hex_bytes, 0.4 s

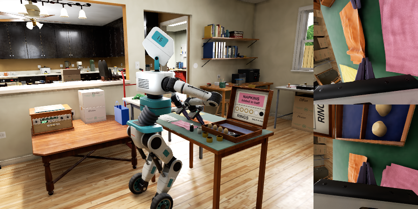R 386 557 1760, 52 80 31, -69 60 -41, 2. L 289 557 1923, 52 80 31, -68 61 -41, 2. Base. Camera 578, 0 21 98, 100 2 0

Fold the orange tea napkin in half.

8057FB7EB800800800DC47FD7FE7EB803807801DBF800800800
